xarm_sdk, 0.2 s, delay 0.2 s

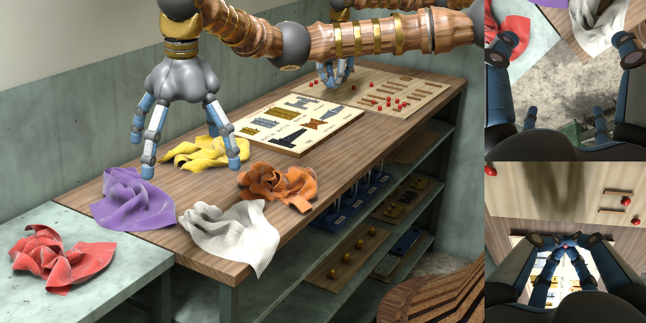R 624 -250 81, 1 -1 -100, -68 73 -1, 7, tips 0 -13 178, 14 0 178, 0 13 178, -13 0 178. L 519 800 259, 0 0 -100, 0 -100 0, 195, tips 0 110 179, 110 0 179, 0 -110 179, -110 0 179. Base. Camera -95 1694 746, 43 -79 -43, -87 -49 2
right.set_servo_cartesian([623.9, -249.7, 81.3, -179.3, 0.1, -137.0])
right.set_gripper_position(30)
right.move_thumb(0.0, -13.4, 177.7)
right.move_index(13.8, -0.4, 177.7)
right.move_middle(0.0, 13.2, 177.7)
right.move_ring(-12.8, 0.1, 177.9)
left.set_servo_cartesian([519.4, 799.6, 259.1, 180.0, 0.1, 0.0])
left.set_gripper_position(850)
left.move_thumb(0.0, 109.7, 178.8)
left.move_index(109.8, 0.0, 178.8)
left.move_middle(0.0, -109.8, 178.8)
left.move_ring(-109.8, 0.0, 178.8)
base.move(0.0, 0.0, 0.0)

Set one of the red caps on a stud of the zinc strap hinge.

right.set_servo_cartesian([572.0, -202.0, 59.5, -179.8, -0.1, -137.0])
right.set_gripper_position(0)
right.move_thumb(0.0, 8.7, 162.8)
right.move_index(-18.4, -0.3, 153.7)
right.move_middle(-0.1, -19.0, 153.6)
right.move_ring(19.2, 0.1, 153.9)
left.set_servo_cartesian([519.4, 800.0, 258.8, 180.0, 0.1, 0.0])
